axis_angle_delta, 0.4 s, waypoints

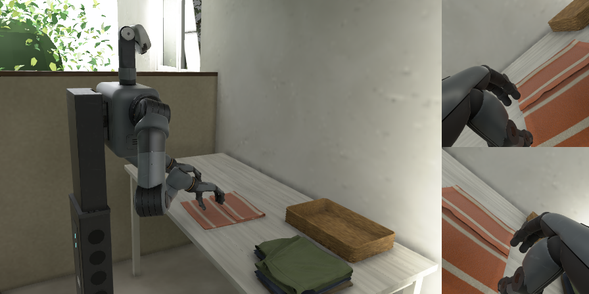R 363 -114 906, 33 0 -94, 94 -2 33, 53, tips 17 12 124, 27 82 125, 6 82 124, -16 81 121. L 386 112 906, 33 -4 -94, -94 9 -33, 53, tips 17 -12 124, 27 -81 124, 6 -81 124, -16 -81 121. Base. Camera -355 -1333 1548, 51 82 -27, 86 -52 4

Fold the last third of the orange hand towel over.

right position: -2.1 0.6 -4.8; rotation: 0.00 1.00 0.00 16.0; gripper: 6.1; thumb: 0.0 -0.4 0.0; index: 0.1 0.4 0.0; middle: 0.0 0.5 0.0; ring: -0.1 0.5 0.0
left position: -2.9 0.8 -4.8; rotation: 0.10 0.99 0.00 15.8; gripper: 6.2; thumb: 0.0 0.5 0.0; index: 0.1 -0.5 0.0; middle: 0.0 -0.5 0.0; ring: -0.1 -0.5 0.0
base: 0.0 0.0 0.0
